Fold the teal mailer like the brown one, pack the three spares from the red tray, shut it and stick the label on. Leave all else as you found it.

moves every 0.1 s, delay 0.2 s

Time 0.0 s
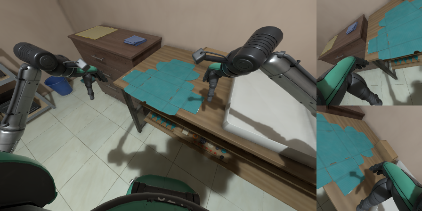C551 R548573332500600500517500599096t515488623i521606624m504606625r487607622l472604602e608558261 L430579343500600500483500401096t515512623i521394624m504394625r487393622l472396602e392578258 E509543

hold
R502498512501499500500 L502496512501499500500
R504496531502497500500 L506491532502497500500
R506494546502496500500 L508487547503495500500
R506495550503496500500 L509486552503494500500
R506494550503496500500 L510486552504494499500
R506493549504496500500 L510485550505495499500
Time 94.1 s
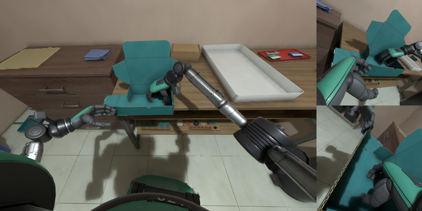C551 R496607348500600504401499512046t515514624i521575625m504576625r488577621l473579609e568572280 L445595318593536498498500400054t515488624i521419625m504419625r487418622l473416609e415594213 E509543

R503519500 L509501518500492500500
L512501515500490500500
L513502513500490500500
L516502511500493500500
L518502510
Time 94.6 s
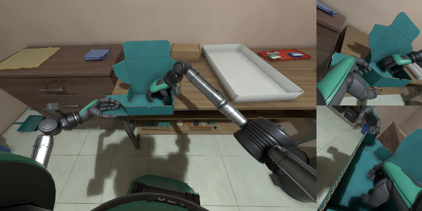C551 R496607348500600504401499512046t515514624i521575625m504576625r488577621l473579609e568572280 L449595326593536511511500401053t515488624i521421625m504419625r487418622l473416609e418596215 E509543

L519503510i500498500
L520503509
L520502507499501500500i500498500
L520502504499503500500i500498501
L519502500500506500500
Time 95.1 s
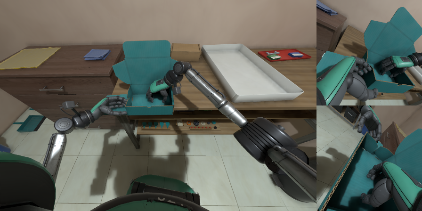C551 R496607348500600504401499512046t515514624i521575625m504576625r488577621l473579609e568572280 L459596330592536513513500401054t515488624i521418625m504419625r487418622l473416609e421597217 E509543

L518502497500508500500
L517500492499509500500i501501500
L515497488499510500500
L510497487499511500500
L505500489500510500500i500502499
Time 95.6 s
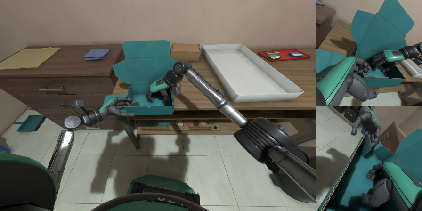C551 R496607348500600504401499512046t515514624i521575625m504576625r488577621l473579609e568572280 L467595326593536502502500400055t515488624i521417626m504419625r487418622l473416609e420598219 E509543

L499501497500503500500
L494501505500493500500i500502500
L489500510500488500500
L486499513500487500500i499502500
L483499513500491500500
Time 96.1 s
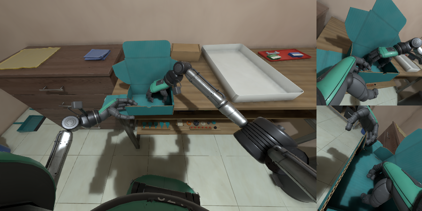C551 R496607348500600504401499512046t515514624i521575625m504576625r488577621l473579609e568572280 L467594323593536501501500400055t515488624i522418625m504418625r487418622l473416609e419597217 E509543

L481499510499496500500
L476499506499500500500
L471499503499502500500
L467499501500505500500i500499500
L464498498500508500500
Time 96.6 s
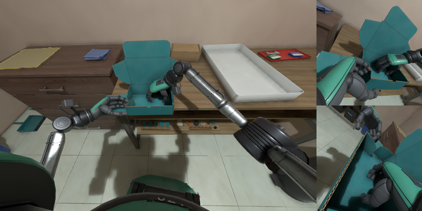C551 R496607348500600504401499512046t515514624i521575625m504576625r488577621l473579609e568572280 L456593327593537507508500400054t515488624i521420625m504418625r487418622l473416609e417596217 E509543

L473501482500501500500
L486507462500490500500
L496513456500484500500e529478430
L500518466500483500500e521469438
L501531483500484500500e512471457
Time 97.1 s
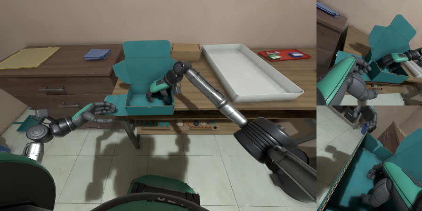C551 R496607348500600504401499512046t515514624i521575625m504576625r488577621l473579609e568572280 L445595314592537514515501401054t515488624i521419625m504418625r487418622l473416609e420590202 E509543

L502544495500484499500e506479474
L504550501500486499500e499487487
L506548504499487500500e496494495
L505535510499490501500e491500504
L503521517499493501500e488505511
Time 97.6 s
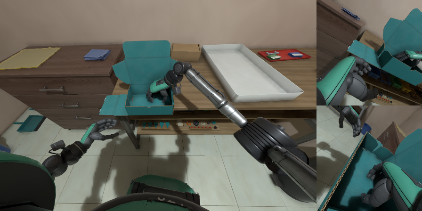C551 R496607348500600504401499512046t515514624i521575625m504576625r488577621l473579609e568572280 L446615310585536538540501409054t515488624i521419625m504418625r487418622l473416609e423580189 E509543

Rt500505500 L500509528500496500500e483511521
L498505536500498500500e479514528
L497504529e483510523
L499502514499499501500e492503510
Rt500506500 Le498499500
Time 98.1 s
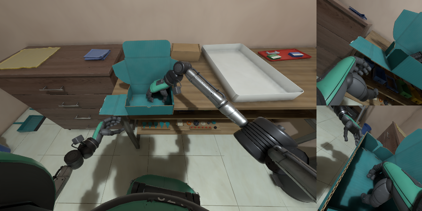C551 R496607348500600504401499512046t515514624i521575625m504576625r488577621l473579609e568572279 L446621323582536544547501412054t515488624i521419625m504418625r487418622l473416609e415585199 E509543

L500501501
hold
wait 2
L499502503
hold
L500502503
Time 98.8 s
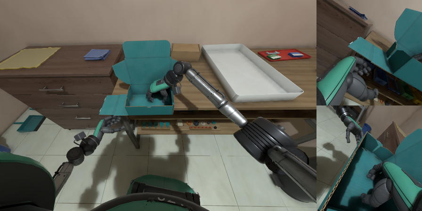C551 R496607348500600504401499512046t515514624i521575625m504576625r488577621l473579609e568572280 L446621323582537545548501412054t515488624i521419625m504418625r487418622l473416609e414585199 E509543

hold
hold
L497489504500502500500t500495500i500504500m500504500r500505500l500505500
L495478505499504499500i500505500m500510500r500510500
L495473506499507500500t500495500m500505500r500505500l500505500
L497475505499509500500t500496500i501505500m500505500r500505500l500505500
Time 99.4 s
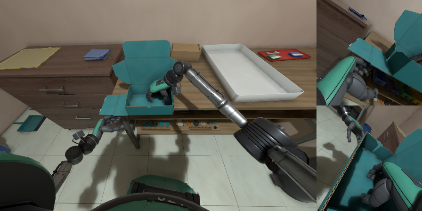C551 R496607348500600504401499512046t515514624i521575625m504576625r488577621l473579609e568572280 L445618324582536543546501411051t515486624i521421625m504420625r487420622l473418609e413585200 E509543

L498475505500513501500t500496500i501504500m500503500r500503500l500505500
L499475506501516503500i500504500
L499478506502518504500t500496500
L500481506502519505500t500495500i500502500m500501500
L500485505503519505500t500488498i500506499m500503499
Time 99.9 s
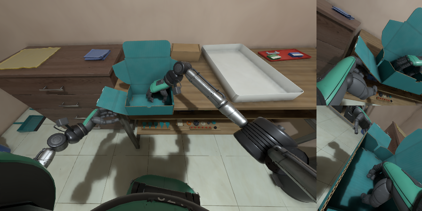C551 R496607348500600504401499512046t515514624i521575625m504576625r488577621l473579609e568572280 L445604324589539525526502403037t515480624i521428625m504428625r487428622l473425609e402581205 E509543

L501487505504518505500t501484497i501509499m500505499
L501490506505518505500t500502500i501500500m500499500
L502492507506517506500m500498501
L503493508507517507500i501494501
L503494509508516508500i501494501
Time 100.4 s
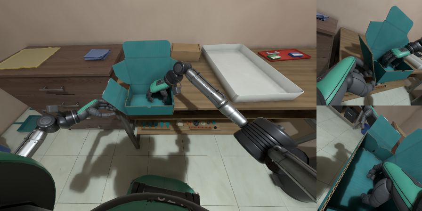C551 R496607348500600504401499512046t515514624i521575625m504576625r488577621l473579609e568572280 L445597325588547498492510401023t516470623i521433625m504431625r487428622l473426609e394580218 E509543

L503495511509515508500i501495501
L504495511510515507500i501495501
L504495511511515507500e493496527
L504495511511514506500e494495526
L504495511511514506500
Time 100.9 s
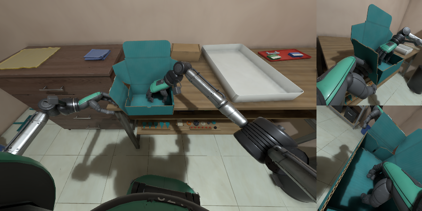C551 R496607348500600504401499512046t515514624i521575625m504576625r488577621l473579609e568572280 L446594329577561482460524412034t515477624i521428626m504429625r487428622l473426609e389579235 E509543

L504494511511514506500
L503494510511513506500i500497500
L503494510511513505500
L502494511512513504500i500498500
L502494512512512504500i500499500
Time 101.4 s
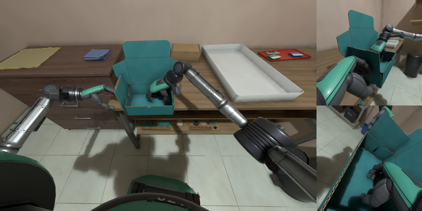C551 R496607348500600504401499512046t515514624i521575625m504576625r488577621l473579609e568572280 L448591332565573478438536430034t515477624i521427625m504429625r487428622l473426609e388577247 E509543

L502495511513511504500
L502495511513511503500
L502494511513511502500
L502494512513511502500i499499501
L502495512514510502500
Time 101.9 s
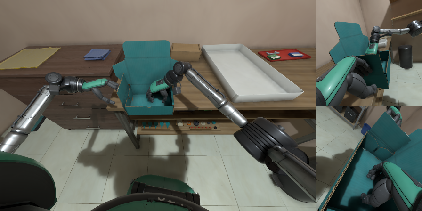C551 R496607348500600504401499512046t515514624i521575625m504576625r488577621l473579609e568572280 L448588337557581484423545455034t515477624i521428625m504429625r487428622l473426609e390577257 E509543

L501495512513509501500
L500497508508505500500i500501500
hold
Li501502499m500498500
hold
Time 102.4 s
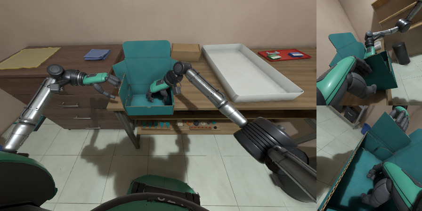C551 R496607348500600504401499512046t515514624i521575625m504576625r488577621l473579609e568572280 L449585341554584492418550473034t515477624i520427626m504430625r487428622l473426609e392577262 E509543

L501501503500501500500
L506498504504507501500m499498500
L511496505508513502500
L516496507510515502500
L519497507511514501500
L518501506508508501500
